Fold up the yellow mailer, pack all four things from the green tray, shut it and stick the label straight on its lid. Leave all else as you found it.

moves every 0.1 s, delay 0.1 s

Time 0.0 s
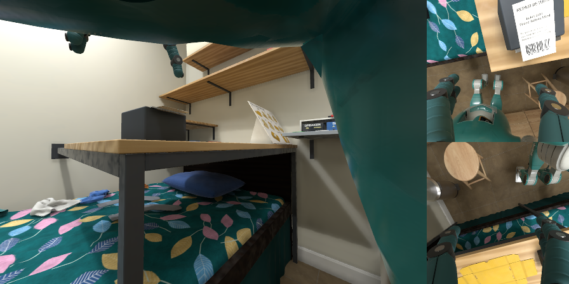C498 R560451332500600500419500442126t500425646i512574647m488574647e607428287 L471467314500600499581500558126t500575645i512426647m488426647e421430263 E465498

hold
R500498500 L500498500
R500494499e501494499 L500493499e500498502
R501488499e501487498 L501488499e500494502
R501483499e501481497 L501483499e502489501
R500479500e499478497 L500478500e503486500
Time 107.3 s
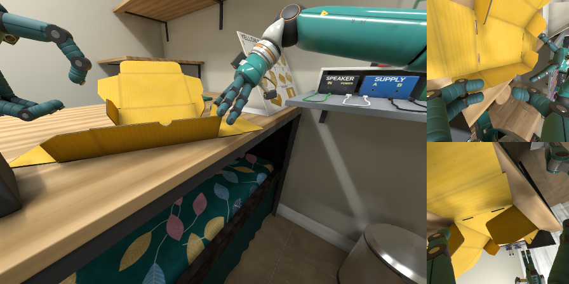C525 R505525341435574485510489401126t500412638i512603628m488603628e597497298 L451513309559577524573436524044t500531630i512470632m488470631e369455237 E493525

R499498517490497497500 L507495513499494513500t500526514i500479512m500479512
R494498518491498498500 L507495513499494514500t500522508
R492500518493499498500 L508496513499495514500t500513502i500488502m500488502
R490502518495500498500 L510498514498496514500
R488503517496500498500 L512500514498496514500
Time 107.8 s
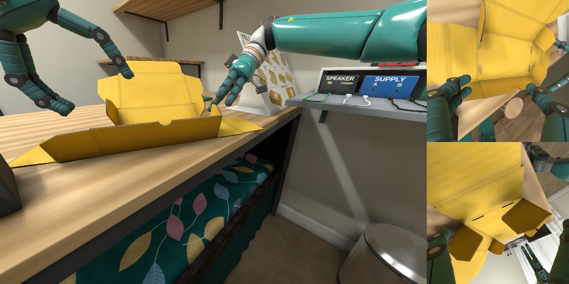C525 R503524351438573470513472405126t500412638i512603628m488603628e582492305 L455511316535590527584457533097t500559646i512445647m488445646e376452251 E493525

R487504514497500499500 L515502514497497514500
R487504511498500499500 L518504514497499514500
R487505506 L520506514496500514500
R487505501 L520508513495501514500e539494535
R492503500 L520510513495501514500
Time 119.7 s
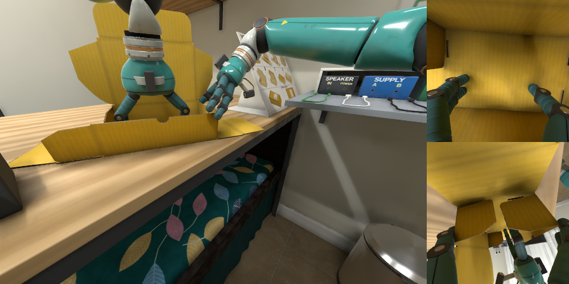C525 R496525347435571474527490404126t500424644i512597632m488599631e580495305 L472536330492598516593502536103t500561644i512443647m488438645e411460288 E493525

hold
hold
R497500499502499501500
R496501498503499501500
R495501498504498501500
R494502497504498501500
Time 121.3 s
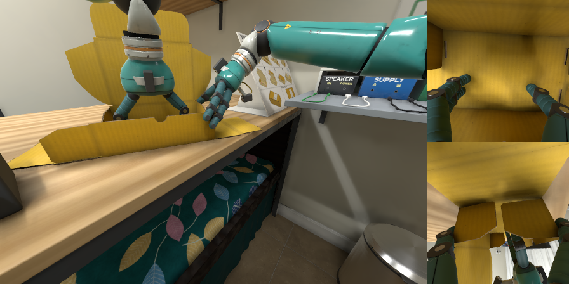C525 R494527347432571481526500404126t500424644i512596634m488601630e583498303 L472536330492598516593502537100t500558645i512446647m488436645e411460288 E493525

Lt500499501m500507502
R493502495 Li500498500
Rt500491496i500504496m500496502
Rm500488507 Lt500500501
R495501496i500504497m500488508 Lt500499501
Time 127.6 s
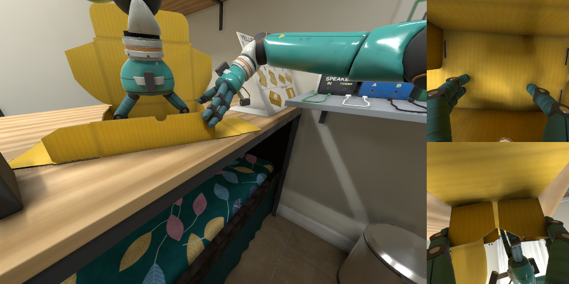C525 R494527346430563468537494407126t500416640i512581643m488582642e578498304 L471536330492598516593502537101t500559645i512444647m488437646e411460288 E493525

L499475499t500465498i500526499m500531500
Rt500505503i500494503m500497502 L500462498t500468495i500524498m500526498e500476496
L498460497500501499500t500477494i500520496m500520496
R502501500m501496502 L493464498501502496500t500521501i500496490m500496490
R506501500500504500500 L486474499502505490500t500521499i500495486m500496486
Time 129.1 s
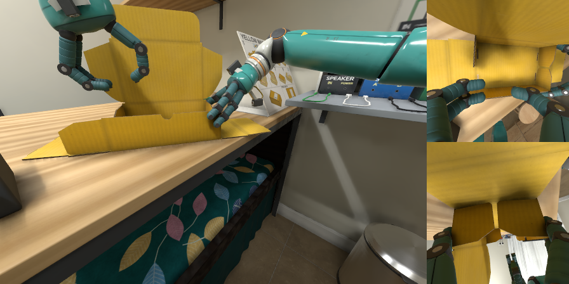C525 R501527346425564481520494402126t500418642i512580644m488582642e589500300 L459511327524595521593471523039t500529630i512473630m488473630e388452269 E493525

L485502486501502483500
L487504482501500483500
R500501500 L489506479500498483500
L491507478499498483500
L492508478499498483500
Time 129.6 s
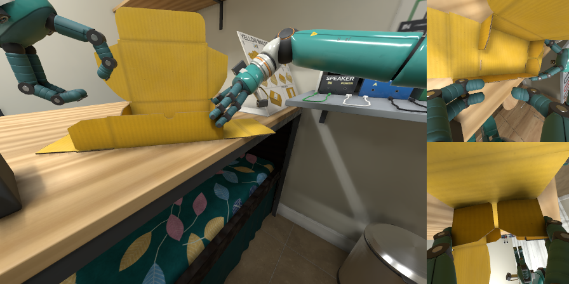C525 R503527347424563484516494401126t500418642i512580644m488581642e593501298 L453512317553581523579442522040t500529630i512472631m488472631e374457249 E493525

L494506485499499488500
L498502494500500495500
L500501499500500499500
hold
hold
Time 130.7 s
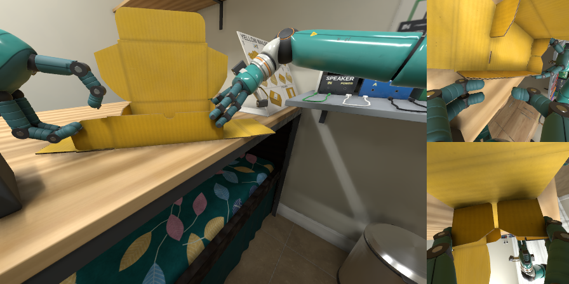C525 R503527347424563484516494401126t500418642i512580644m488581642e593501298 L451524313563573527568432527040t500529630i512472631m488472631e369461240 E493525

L502505536
L513502536
L523501531
L531501520
L535500510
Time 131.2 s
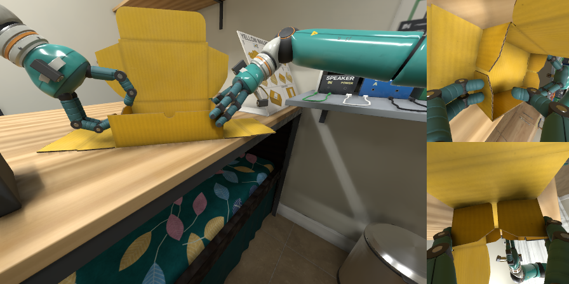C525 R503526347424563484516494401126t500418642i512580644m488581642e593501298 L457526331563573526568432527041t500529630i512471631m488471631e376467255 E493525

L533499499m500502500
L526495493
L507479500
L487464508500500501500e498482495
L467471505500502506500m500501500
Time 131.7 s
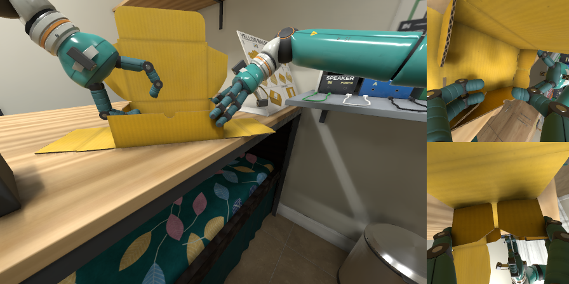C525 R503526347424563484516494402126t500418642i512580644m488581642e593501298 L469522331562573527568432527041t500530630i512472631m488472631e381466263 E493525

L454486497501505510500
L449498492501506512500
L448502491501506513500
L449505491500506514500m500499500
L452509491498506515500
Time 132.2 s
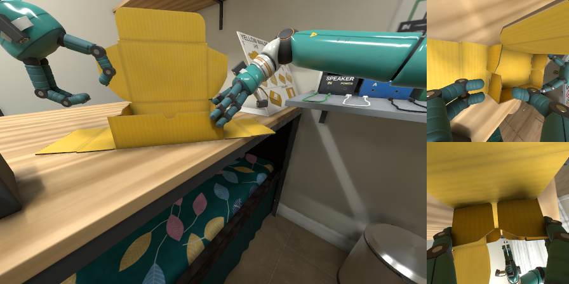C525 R503527347424563484516494402126t500418642i512580644m488581642e593501298 L442515329548584523583447518040t500530630i512472631m488473631e375459253 E493525

L460518494495504514500
L468528498491501514500e505500510
L474534500489500514500
L479533501489499513500
L487522501493499509500
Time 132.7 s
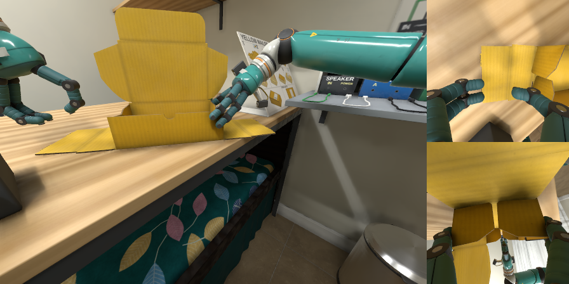C525 R503527346424563484516494402126t500418642i512580644m488581642e593501298 L422529327525596508594474519041t500530630i512472631m488472631e376459254 E493525

hold
hold
hold
L500509500
L500517500
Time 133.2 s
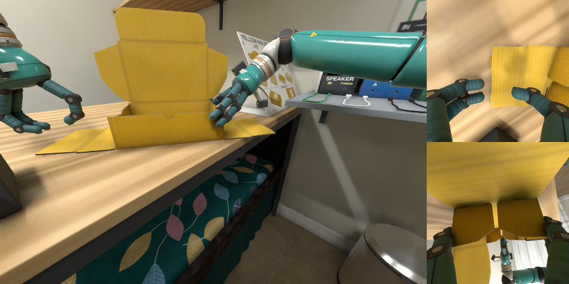C525 R503527346424563484516494402126t500418642i512580644m488582642e593501298 L420533327520598505596479521041t500530630i512472631m488472631e378461257 E493525

L499521500
L500519500
L504512501
L509508501
L513508502
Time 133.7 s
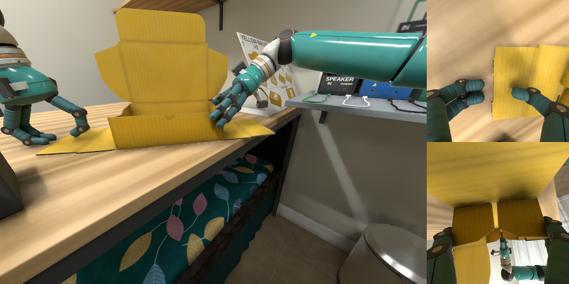C525 R503527347424563484516494402126t500418642i512580644m488582642e593501298 L420540327519598505596480521040t500530630i512472629m488472629e378464259 E493525

L514508502i500500502
L514507502m500500503
L514507502i500500503
L511507501i500500503m500500504
hold
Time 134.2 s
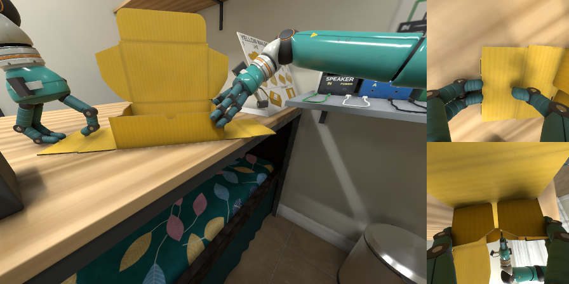C525 R503527347424563484516494401126t500418642i512580644m488582642e593501298 L425539329518598505596481521042t500530630i512470630m488470630e380465261 E493525

Li500503502m500503503
hold
Li500504502m500504503
L508504499m500505503
L509500499i500505502
L509495500m500506502
L510491500500500496500i500507499m500507500
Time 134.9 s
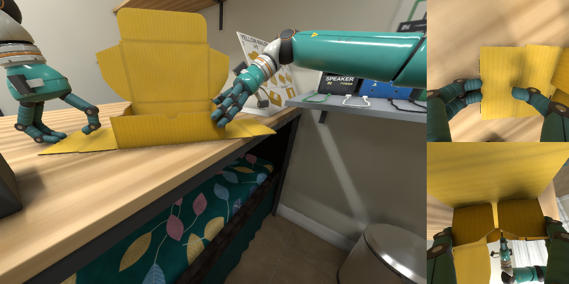C525 R503527347424563484516494401126t500418642i512580643m488582642e593501298 L426538328518598504596481521044t500530630i512468633m488468633e380464262 E493525

L511486501501500494500i500509498m500509498
L513482502502500492500i500510496m500510496
L516481503503501488500i500511496m500511496
L518481504503501484500i500512495m500512495
Rm500498501 L523483505504501483500i500512495m500512495
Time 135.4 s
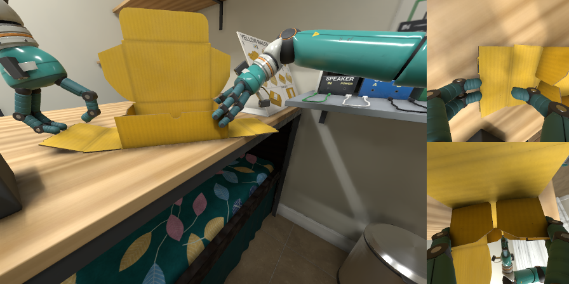C525 R504527347424563485516495401126t500416641i512581643m488582642e594501298 L429531329528596506593471521044t500529630i512468633m488468633e379463259 E493525

L527487506504501484500i500511496m500512496e499502499
Rt500508504 L520496504502501490500i500507499
L508502501500500496500m500502502
Li500497503m500497503
Li500495504m500494504
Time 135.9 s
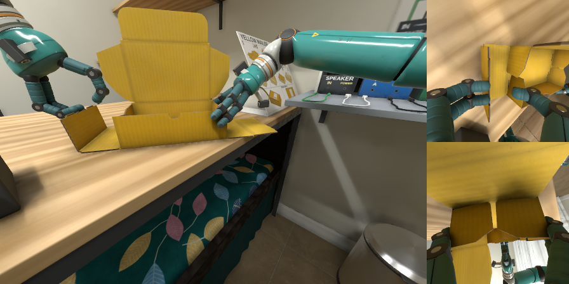C525 R503527347424563484515494401126t500417641i512581643m488581642e594501298 L437523331546588510586453519030t500529630i512482626m488482626e377462257 E493525

Li500493505m500492505
Li500491505m500491505
L498504499i500490505m500490505
L490499496502500503500t500506503i500480510m500479510
L482495492504500506500t500510510i500470519m500469519
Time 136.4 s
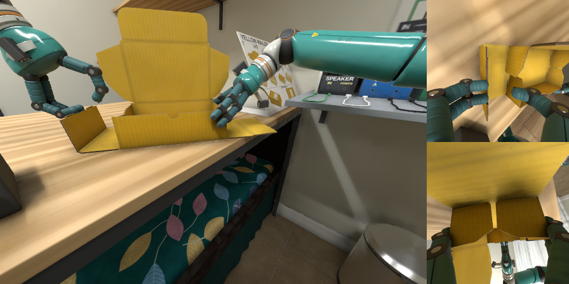C525 R503527347424563485515494401126t500417641i512581643m488581642e593501298 L437523331547588511586452519034t500529630i512478628m488478628e377462257 E493525

L478499492503500508500t500513514i500472517m500471517
L478507493501500509500i500485509m500482510
L480514495499499508500t500505505i500504500m500503501
L487521497498499508500i500510498m500511498
L499524500499500507500i500509498m500511498
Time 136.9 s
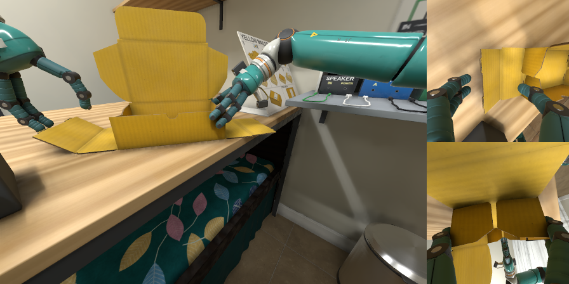C525 R503527346424563484516495401126t500417641i512581643m488581642e593501298 L426525327533593514592465518079t500544645i512448647m488446648e375460252 E493525

L509522502499500505500
L508513502
hold
Lm500501500
hold
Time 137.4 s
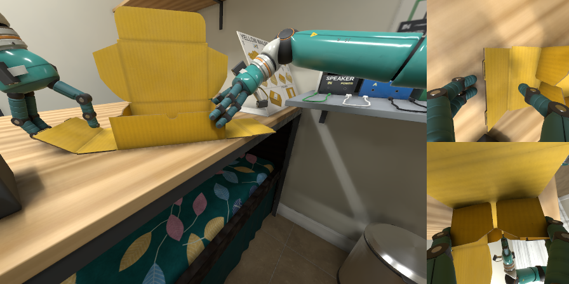C525 R503527347424563484516495401126t500417641i512581643m488581642e593501298 L427533327526596512594472519070t500544644i512456645m488457646e376462256 E493525

R500500500 L502501500
L511498499501499496500m500501499
L521494499503498491500
L520487498505498492500
L516481497507499496500m500499500
L513479496509500499500e497487491
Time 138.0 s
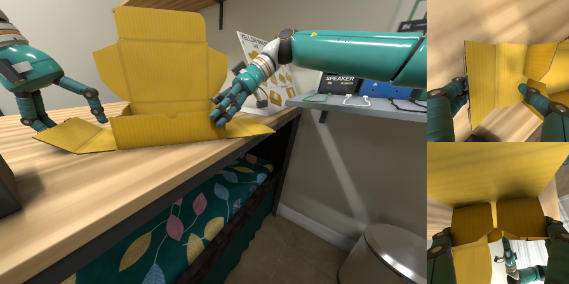C525 R502527346424563484516494401126t500417641i512581643m488581642e593501298 L434530327534593517591464519069t500544644i512456645m488458645e376462254 E493525

L512478496508501500500
L514478499505500500500
L518478502503500501500
L522479504501500502500i500502499
L524480505500500502500i500503499
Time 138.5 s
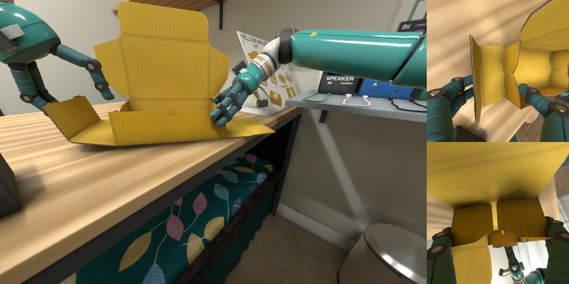C525 R503527346424563484517495402126t500417641i512581643m488582642e593501298 L442518326533590528591462515071t500544644i512455645m488456645e375457252 E493525

L526483507499499502500
L527487507499499502500i500503500m500503500
L528490507500500502500
L528492507500500501500m500504501
L527495507i500500501e517495519
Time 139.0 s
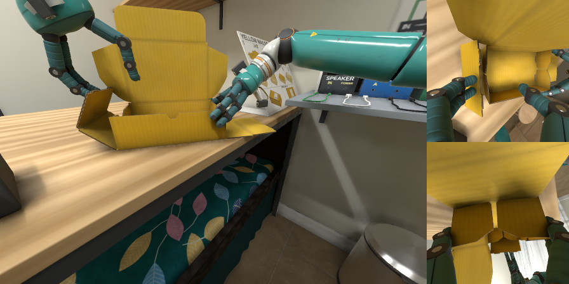C525 R503527346424563484517494402126t500418641i512581643m488582642e593501298 L456509330529592527593466515070t500544644i512458645m488455645e383454263 E493525

L526498507500500498500i500499500
L525503506501501495500i500499500m500504500
L523509505502501493500m500504500
L519516504502502493500
L515520503502502494500
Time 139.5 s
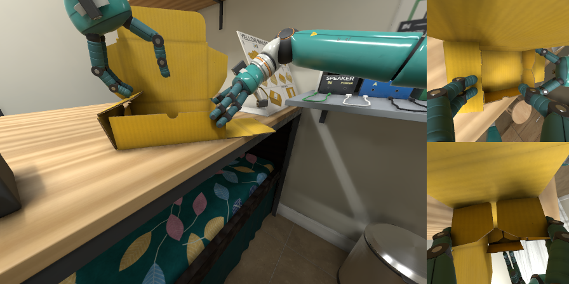C525 R503527346424563484516495402126t500418641i512581643m488582642e593501298 L470509333534590528591461514069t500544644i512458645m488458646e390455272 E493525

L509523502501501495500
L503523501
L500515501501500499500m500499500
L500506500m500497500
Lm500495500
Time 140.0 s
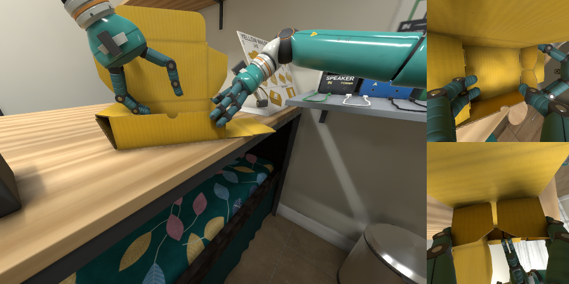C525 R503527346424563484516495402126t500418641i512581643m488582642e593501298 L475519334541587529588454512067t500544644i512457645m488462645e390462273 E493525

Lm500494500
L498501501t500497496i500504494m500498494
L493491505500500498500t500492492i500512486m500507486
L486481510501500496500t500488486i500511487m500507487
L479480508501500496500t500490489i500509491m500507491
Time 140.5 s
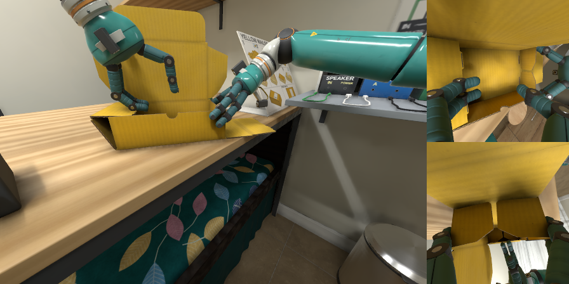C525 R502527346424563484516495402126t500418642i512581643m488582642e593501298 L473517336542586529587453512054t500538639i512466636m488467636e390462273 E493525

L475485502501501496500t500493493i500502497m500502497
L471490497502501495500t500498500i500498499m500502499
L468494494501501495500t500502506i500502499m500505499
L468495493501501495500t500507505i500502500m500501500
L470496493501501496500t500502499i500501500m500501500e484497475
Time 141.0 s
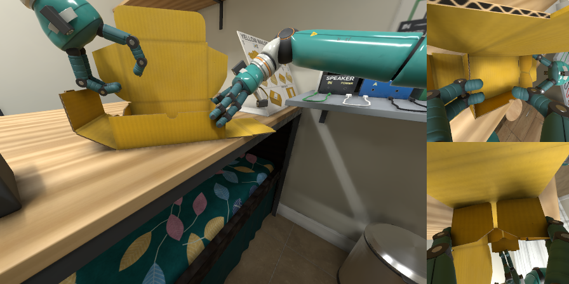C525 R503527347424563484516495401126t500418642i512581643m488582642e593501298 L457510335550581530583445509042t500531633i512471630m488473630e381461262 E493525

L482498495t500492493i500506498m500505498e491497485
L494500498500500499500t500497495i500500501m500499500e498498496
L500501500t500498498i500503500m500501500
Li500498501m500496501
L497499499t500496501i500502500m500501501
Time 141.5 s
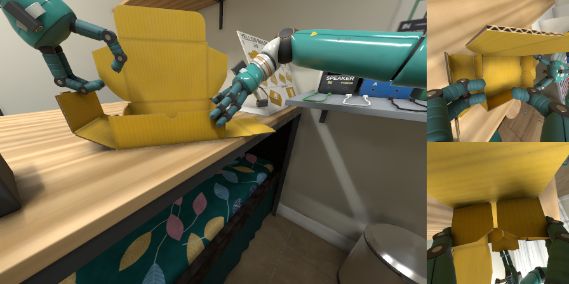C525 R502527346424563484516495401126t500418642i512581643m488582642e593501298 L451509334553579531581442509038t500529629i512474630m488475630e376460255 E493525

L483493495500501499500t500496499i500503499m500503499
L467488491501501498500t500497500i500502500m500502500
L456495489501501496500t500496498i500503499m500503499
L454508489501501494500t500501501i500500501m500499501
L461524491502502493500t500501501m500499501
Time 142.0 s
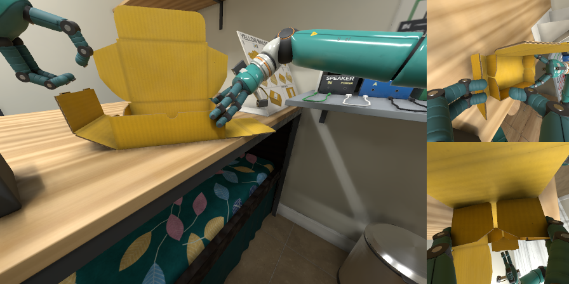C525 R503527347424563484516495401126t500418642i512581643m488582642e593501298 L436507330557576531579439507031t500524628i512477630m488476630e372459246 E493525

L472536494502502493500t500501501
L485543497501502493500
L498541500502501494500
L514527504502501495500
L527511507501501496500e504510513
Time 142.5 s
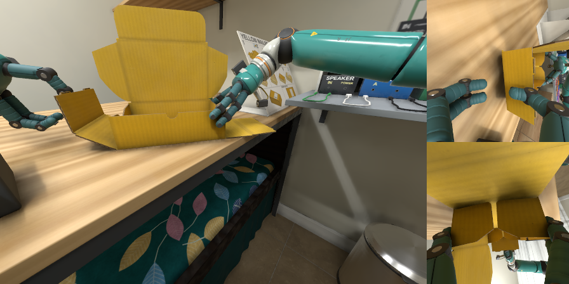C525 R503527346424563484516495401126t500418642i512581643m488582642e593501298 L427526328567567532570429503033t500526629i512476631m488475631e369466239 E493525

L532502508e506504516
L532498508500500498500e506504515
L530497507e506504515
L528497507501501499500e506503514
L528498507
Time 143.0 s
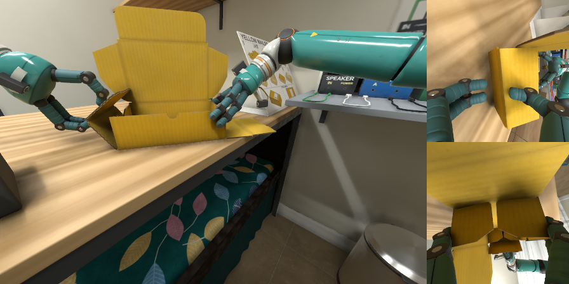C525 R503527347424563484516495401126t500418641i512581643m488582642e593501298 L444526332570563532567425501032t500525628i512476631m488475631e371470247 E493525

L528500506499500501500t500501502
L525501505498499504500
L522501505498498507500
L514502503497497512500
L509505500496497516500m500501500
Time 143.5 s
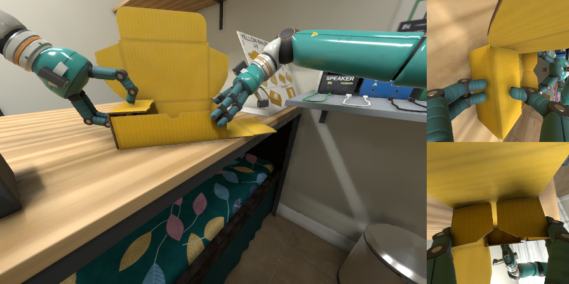C525 R503527347424563484516495401126t500417641i512581643m488582642e594501298 L456525335565569532572431504035t500527630i512475630m488474630e376469256 E493525

L506507500495496518500
L505508499495496518500t500499501
L504508499495496518500i500502500m500502500e518485521
L504509499495496518500t500499500i500501500m500501500e521487523
L503509500495496519500t500497498i500503499m500502499e522491523
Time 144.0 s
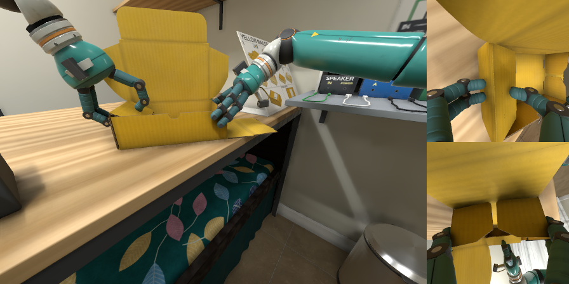C525 R503527347424563484516494401126t500417641i512581643m488582642e593501298 L457528335536589528590459514035t500526630i512474631m488474631e383460265 E493525

L502509500495496519500t500496498m500503499e525492524
L501508500495496518500t500497499e527490523
L501508499496496517500i500503499e526494521
L500506499498497511500i500504499m500503499
L500503499499499504500t500499500m500504499
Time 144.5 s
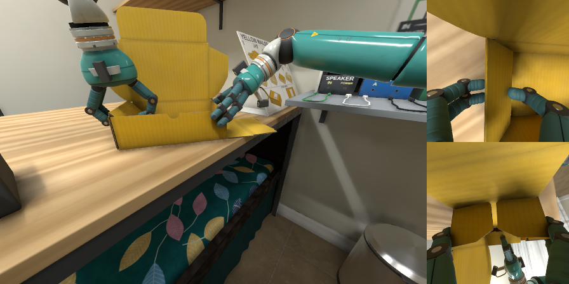C525 R503527347424563484516494401126t500417641i512581643m488582642e593501298 L457532335503597522597492523031t500523628i512475630m488475630e396455277 E493525

Lt500498500i500504499
Lt500497500i500505499m500504500
Lt500498500i500504499
L501502501499500500500t500497499i500505499m500505499
L500502502498500500500t500496498i500507498m500506498
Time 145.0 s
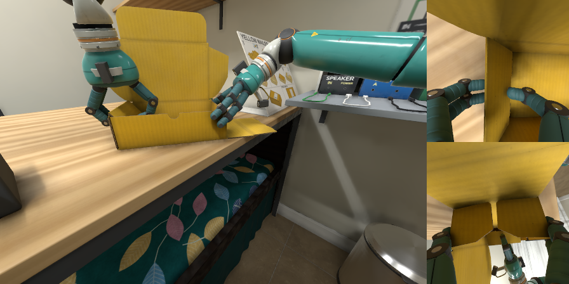C525 R503527347424563484516495401126t500417641i512581643m488582642e593501298 L456532335502598522597493523029t500522629i512476630m488476630e398454278 E493525

L500502502498500501500t500495498m500507498
L501502503498500501500
L501502504t500495499i500507499m500507499
L501502504498500500500
L501501503t500495499i500507499m500508499
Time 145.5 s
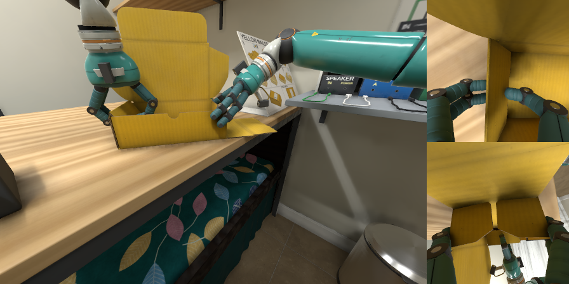C525 R503527347424563484516494401126t500417641i512581643m488582642e594501298 L456532336500598519597495524022t500518627i512479629m488479629e399455279 E493525

L501501504498500501500t500495498i500508498m500508498
L501502504t500494498i500509498m500509497
L501502504498500500500m500510497
L501502504498500500500t500493497
Ri500495503 L501502504498500501500i500509497m500510496
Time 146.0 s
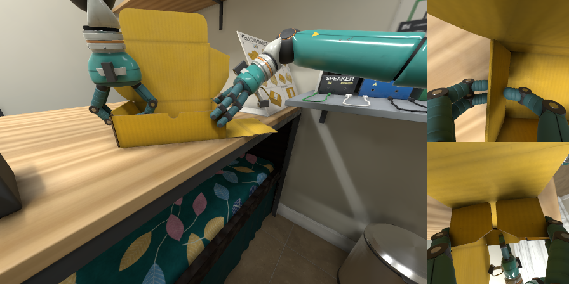C525 R503527347424563485515494401126t500416641i512580643m488581642e594501298 L455533337499599515597497524019t500517628i512481629m488480629e401455281 E493525

L501503504t500493496
Ri500495502m500499500 Lt500492496i500509497m500510496
Rm500498501 L501503502m500511496
Lt500492496
L500503501499500501500i500510497m500511495
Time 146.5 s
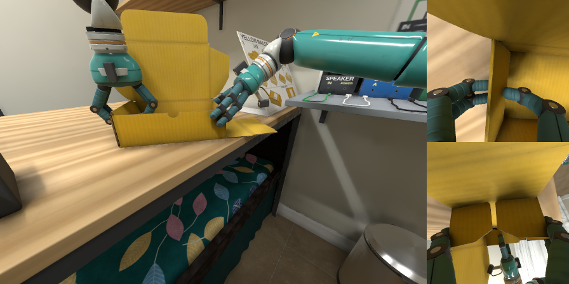C525 R503527347424563485514494401126t500416640i512580643m488581643e594501298 L455533337498599514597499524018t500516628i512482628m488481629e402456281 E493525

L500504501t500491495
L500504501t500488494i500512497m500513495
L500504501m500513495
L499506501500500501500t500488493m500513494
L499509501t500487492i500512496m500514494
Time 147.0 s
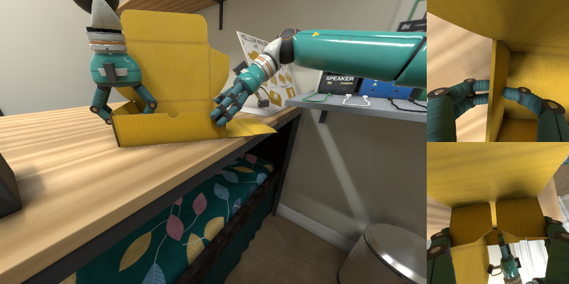C525 R503527347424563485514494401126t500416640i512580643m488581643e594501298 L454533337497599514597500524016t500516628i512483628m488482629e402455281 E493525

L499511501499499501500
L499513501498499502500
L499514501t500486492i500512496
L499515501
L498514500500500499500
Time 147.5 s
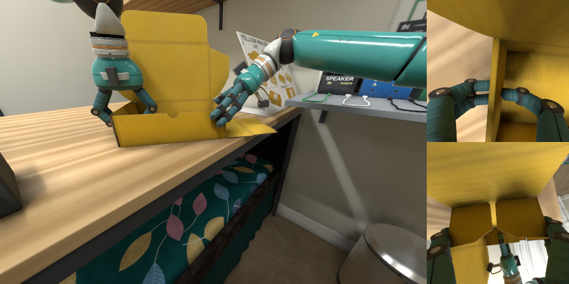C525 R503527347424563485514494401126t500416640i512579643m488581643e594501298 L454535337494599513597502525011t500513625i512484628m488483627e403456282 E493525

L498514500500500496500
L498513500500500493500
L497512500501501492500t500491496i500512495m500512496
L497512500502501490500
L497512500502501488500
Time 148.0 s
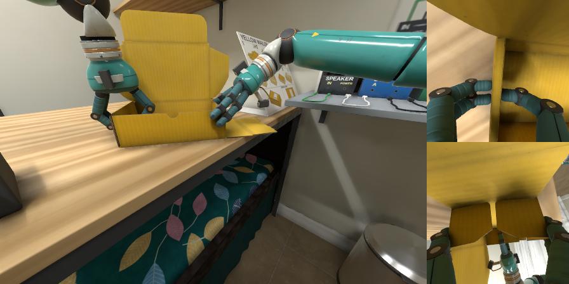C525 R503527347424563485514494401126t500416640i512579643m488581643e594501298 L454536338505599516597492522009t500511624i512485628m488484627e398458280 E493525

L497512500
L497512500499499500500
L498513500498498504500
L498513500497498506500
L497514499497498506500
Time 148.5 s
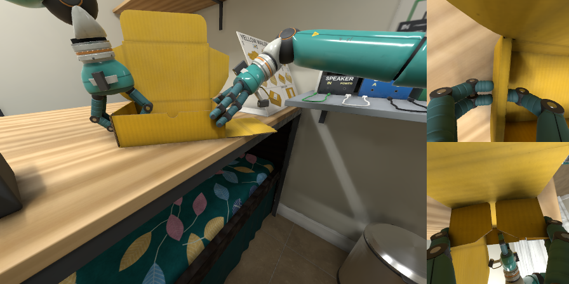C525 R503527347424563485514494401126t500415640i512579643m488581643e594501298 L453536338509598518597487522009t500512624i512487626m488486626e395459277 E493525

L497514499497498506500
hold
hold
L497512499
hold
hold
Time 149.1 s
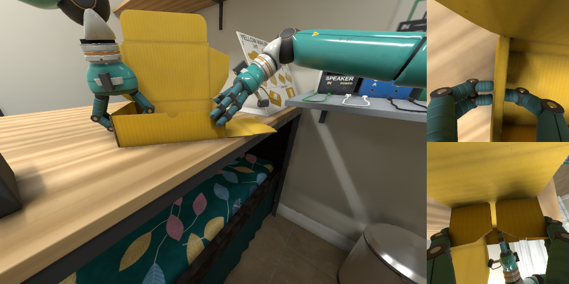C525 R503527347424563485514494401126t500416640i512579643m488581643e594501298 L453537338502599516597494523008t500512624i512487626m488486626e398458280 E493525

L499510500498499504500
L501507500497498508500
L502506500
L501507500499500498500
L500507500501501493500
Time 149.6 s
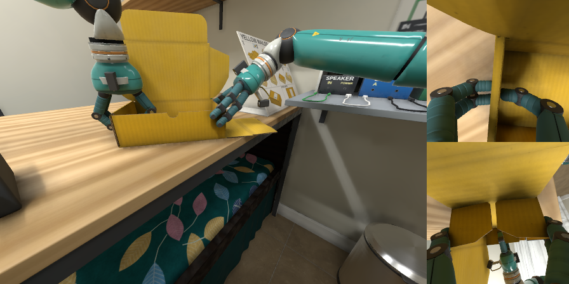C525 R503527347424563485514494401126t500416640i512579643m488581643e594501298 L453536337495599514597501524008t500511624i512486627m488486627e402458282 E493525

L499508500501500491500
L499508500501501490500t500488495i500512496m500513496e487504491
L499508499502501488500
L499508500
L499509500499499500500
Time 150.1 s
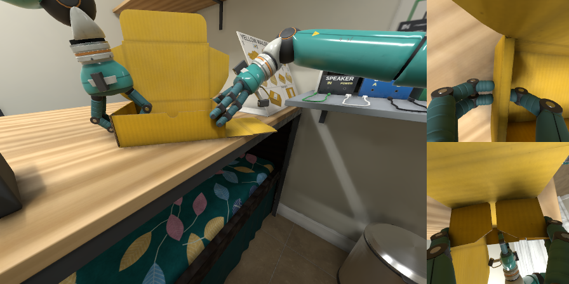C525 R503526347424563485514494401126t500416640i512579643m488581643e594501298 L453536337513598518596483522007t500511626i512488627m488487627e395459277 E493525

L500510500498499504500t500487492
L499511500498499505500
L499512500498499505500
L499512500498498506500
L498512499498498504500
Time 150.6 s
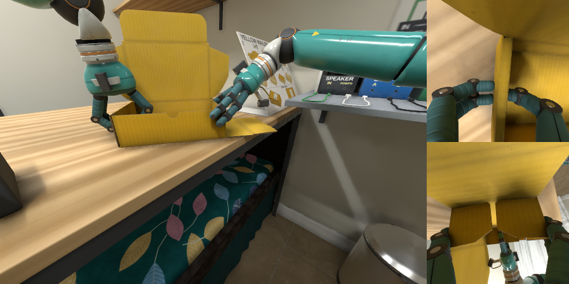C525 R503526347424563485514494401126t500416640i512579643m488581643e594501298 L453537338504599516597492523006t500511625i512488627m488487627e397458279 E493525

hold
L498512499
hold
Rt500508504
R506497501t500503502i500498501m500499500
R520491505t500499500i500501500m500501500
R532485504500502499500t500497499i500503499m500502499
